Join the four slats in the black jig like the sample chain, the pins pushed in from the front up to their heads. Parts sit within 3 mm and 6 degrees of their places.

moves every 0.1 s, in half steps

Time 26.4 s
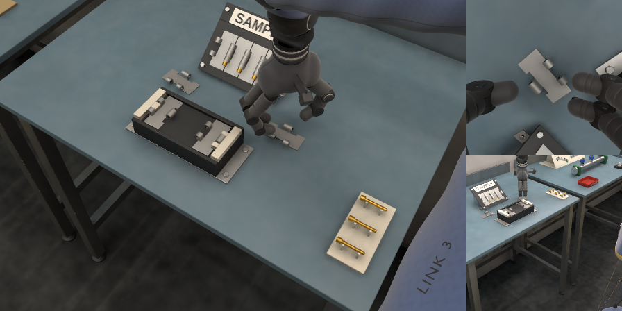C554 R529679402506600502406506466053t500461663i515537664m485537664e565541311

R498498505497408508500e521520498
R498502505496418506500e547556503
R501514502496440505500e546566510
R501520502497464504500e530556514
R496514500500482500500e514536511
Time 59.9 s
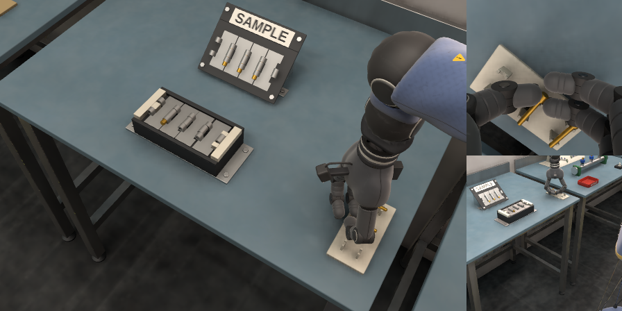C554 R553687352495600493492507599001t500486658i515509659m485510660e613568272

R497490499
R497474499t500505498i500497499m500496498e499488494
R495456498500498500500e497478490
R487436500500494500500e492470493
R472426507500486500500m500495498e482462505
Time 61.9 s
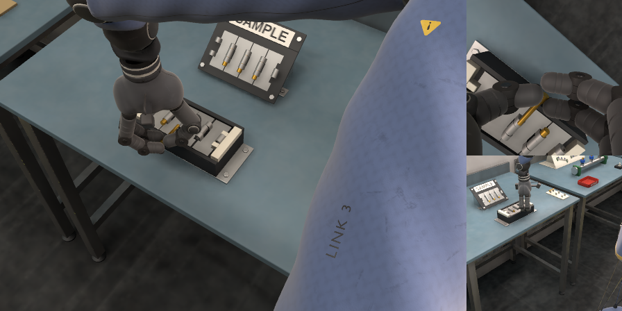C554 R470676383509599495401508492000t500487658i515506658m485509660e543545326

R492534502
R499520498
hold
hold
hold
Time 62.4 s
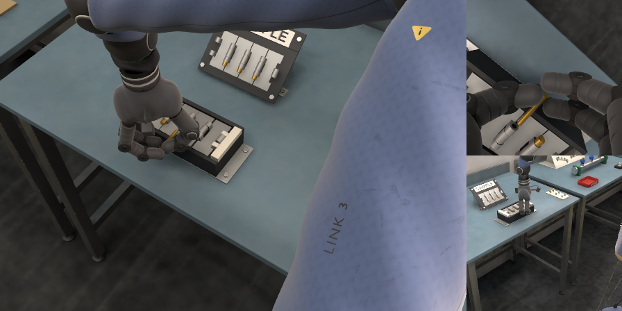C554 R470680383508600496401508492000t500487658i515506658m485509660e543548328

R501498502500502500500
R504500503500504500500
R504500503
R502498504
R501498506
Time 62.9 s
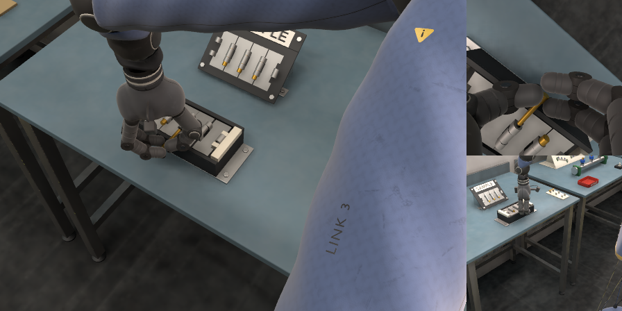C554 R471680384508600495400508494000t500487658i515506658m485509660e544548328

R504498507
R505496509
R507494510
R507496510
R505496509
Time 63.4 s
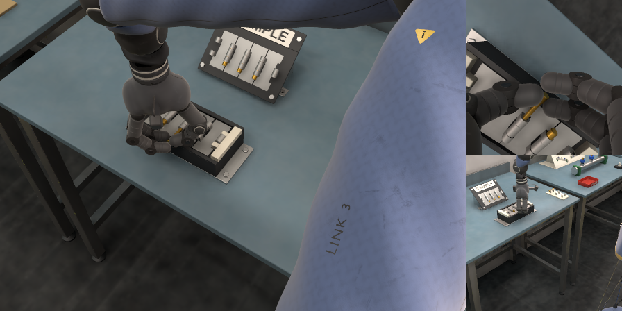C554 R473680387508600495400508494000t500487658i515506658m485509660e544549328

R501496506
hold
hold
hold
R499498498t500502499m500498499
Rt500501500m500499500
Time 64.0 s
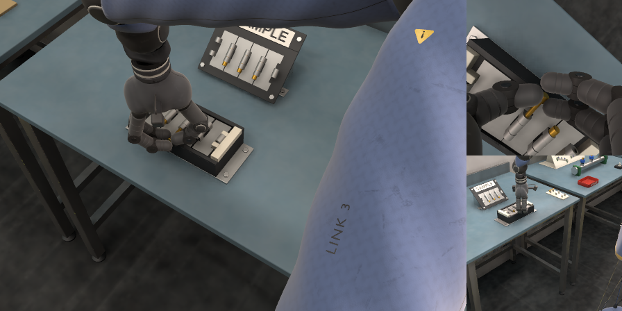C554 R473680388508600495400508494000t500487658i515506658m485509660e544549328

Rt500498500i500502500m500502500
Rt500497500i500503500m500503500
Rt500496499i500505500m500504499
Rt500493500i500510501m500508500
Rt500495500
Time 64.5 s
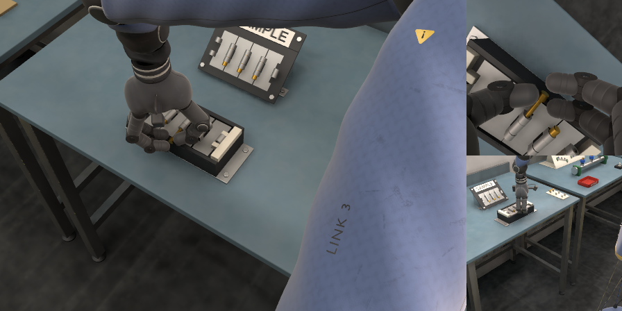C554 R473680388508600495400508494010t500481658i515513658m485515660e544549328

Rt500497500i500507501
Ri500504501
Ri500502501
R495498494500508500500e501502502
R494500488503520501500e512506498
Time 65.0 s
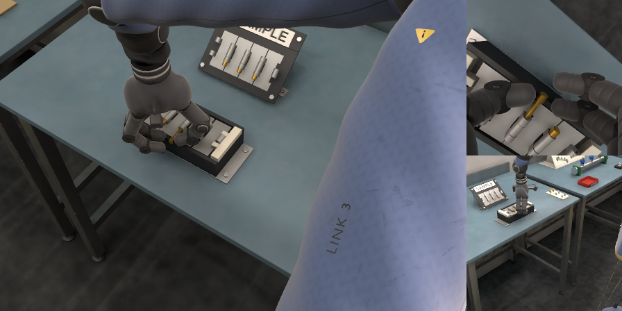C554 R473680388508600495400508496016t500480658i515518660m485519660e544549328

R494502480505530502500e525514496
R494504476506536504500e531520495
R496506475505538504500
R499506476505538504500
R502504483504538503500
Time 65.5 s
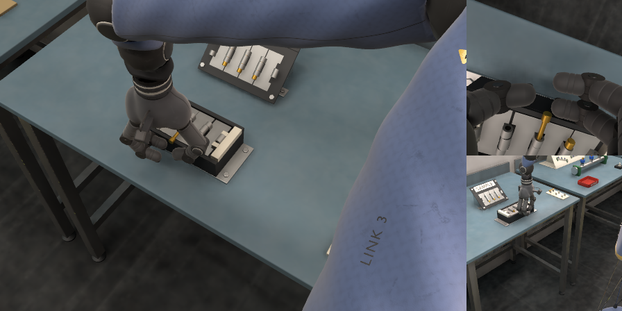C554 R473682382504600499405504532016t500480658i515518660m485519660e552553327

R503500489504538503500
R502494499502534504500
R503486505502526504500e517504494
R503484510501516502500
R505490513501508502500
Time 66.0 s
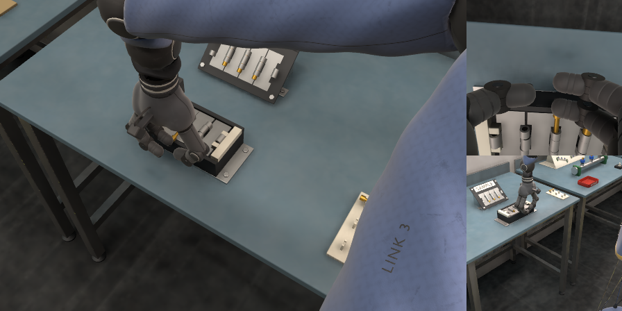C554 R474680383501600500415501553016t500480658i515518660m485519660e557554325

R508498516
R511502517
R509500513
R508498512
R505496509
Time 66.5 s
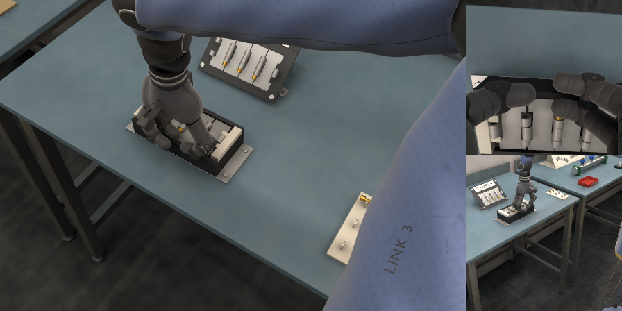C554 R477680387501600500416501554016t500480658i515518660m485519660e558556325

R499498503
hold
hold
R495494496t500497500i500504500m500504500
R495486491
R503474489500502500500m500504500
